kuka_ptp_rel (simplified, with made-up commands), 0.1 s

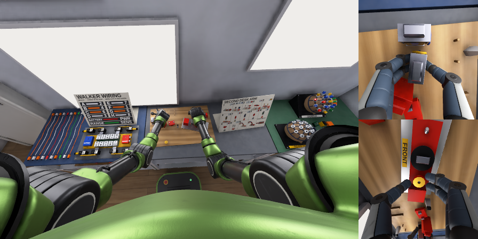R joints -9 8 79 -12 -48 -161, 580 -160 813, 1 0 -100, -100 9 -1, 29, tips 0 -24 145, 12 22 146, -12 23 146. L joints -18 21 50 -35 -36 -158, 625 137 764, 6 34 -94, 98 -18 0, 13, tips 0 15 144, 12 -15 146, -12 -15 146. Torso joints 715. Base. Camera 100 -6 1703, 49 -4 -87, -8 -100 0

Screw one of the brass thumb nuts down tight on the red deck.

R: PTP_REL {A1 0.11, A2 -0.02, A3 0.04, A4 0.55, A5 0.08, A6 -0.53}
R: GRIP(20.8)
L: GRIP(0.5)
